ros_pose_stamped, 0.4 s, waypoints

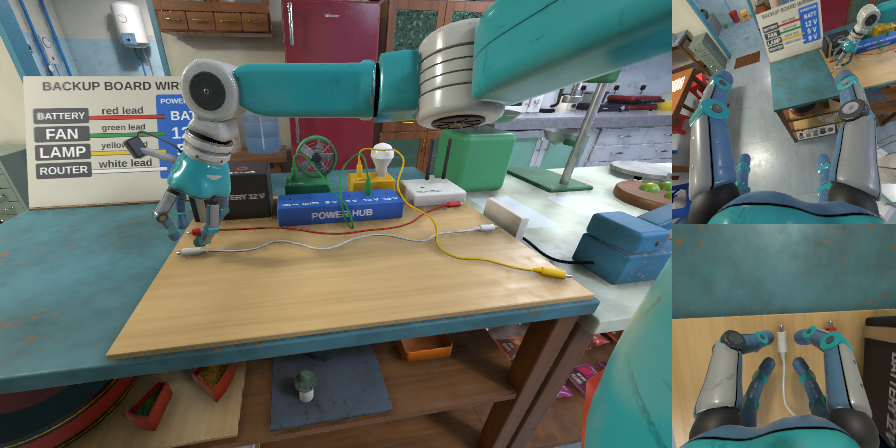R 577 -167 53, 24 29 -93, 16 -95 -26, 34, tips 0 -24 123, 24 0 123, 0 24 123, -24 0 123. L 341 368 429, 72 -48 -50, -29 -86 42, 126, tips 0 73 123, 73 0 123, 0 -73 123, -73 0 123. Base. Head -44 28. Camera 142 -63 270, 64 -61 -47, -69 -72 0
right_pose: {position: {x: 0.5767, y: -0.1668, z: 0.0533}, orientation: {x: -0.979, y: -0.064, z: -0.130, w: 0.142}}
right_gripper: {position: 0.0339}
right_thumb: {thumb_x: 0.0000, thumb_y: -0.0238, thumb_z: 0.1229}
right_index: {index_x: 0.0239, index_y: 0.0000, index_z: 0.1229}
right_middle: {middle_x: 0.0000, middle_y: 0.0235, middle_z: 0.1230}
right_ring: {ring_x: -0.0241, ring_y: 0.0000, ring_z: 0.1231}
left_pose: {position: {x: 0.3410, y: 0.3676, z: 0.4293}, orientation: {x: 0.865, y: -0.037, z: 0.426, w: 0.262}}
left_gripper: {position: 0.1261}
left_thumb: {thumb_x: 0.0000, thumb_y: 0.0727, thumb_z: 0.1231}
left_index: {index_x: 0.0728, index_y: 0.0000, index_z: 0.1231}
left_middle: {middle_x: 0.0000, middle_y: -0.0728, middle_z: 0.1231}
left_ring: {ring_x: -0.0728, ring_y: 0.0000, ring_z: 0.1231}
base: {forward: 0.0000, left: 0.0000, turn_left: 0.000}
head: {pan: -0.767, tilt: 0.489}

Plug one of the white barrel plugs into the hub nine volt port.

right_pose: {position: {x: 0.5791, y: -0.1599, z: 0.0251}, orientation: {x: -0.977, y: -0.082, z: -0.129, w: 0.147}}
right_gripper: {position: 0.0338}
right_thumb: {thumb_x: 0.0000, thumb_y: -0.0236, thumb_z: 0.1229}
right_index: {index_x: 0.0232, index_y: 0.0000, index_z: 0.1230}
right_middle: {middle_x: 0.0000, middle_y: 0.0234, middle_z: 0.1228}
right_ring: {ring_x: -0.0242, ring_y: 0.0000, ring_z: 0.1230}
left_pose: {position: {x: 0.3410, y: 0.3677, z: 0.4293}, orientation: {x: 0.865, y: -0.037, z: 0.426, w: 0.262}}
head: {pan: -0.764, tilt: 0.488}
